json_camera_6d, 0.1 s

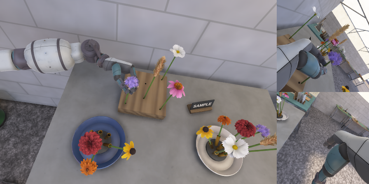R -188 378 91, -14 51 85, 94 34 -5, 119, tips 21 -14 152, 30 130 154, 6 130 155. L -38 -13 640, 27 89 -36, -94 16 -31, 1, tips 22 -47 153, 30 -68 154, 6 -68 154. Base. Camera 1567, 14 -51 -85
{"right": {"position": [-0.188, 0.378, 0.091], "rotation": [0.311, -0.791, 0.527, 0.940, 0.337, -0.049], "gripper": 0.119, "thumb": [0.021, -0.014, 0.152], "index": [0.030, 0.130, 0.154], "middle": [0.006, 0.130, 0.155]}, "left": {"position": [-0.038, -0.013, 0.640], "rotation": [0.222, -0.419, -0.881, -0.936, 0.161, -0.312], "gripper": 0.001, "thumb": [0.022, -0.047, 0.153], "index": [0.030, -0.068, 0.154], "middle": [0.006, -0.068, 0.154]}, "base": [0.000, 0.000, 0.000]}

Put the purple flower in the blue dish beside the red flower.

{"right": {"position": [-0.188, 0.378, 0.091], "rotation": [0.311, -0.791, 0.527, 0.940, 0.337, -0.049], "gripper": 0.119, "thumb": [0.021, -0.014, 0.152], "index": [0.030, 0.130, 0.154], "middle": [0.006, 0.130, 0.155]}, "left": {"position": [-0.052, -0.012, 0.613], "rotation": [0.168, -0.409, -0.897, -0.957, 0.152, -0.248], "gripper": 0.000, "thumb": [0.022, -0.052, 0.151], "index": [0.030, -0.064, 0.153], "middle": [0.006, -0.065, 0.153]}, "base": [0.000, 0.000, 0.000]}
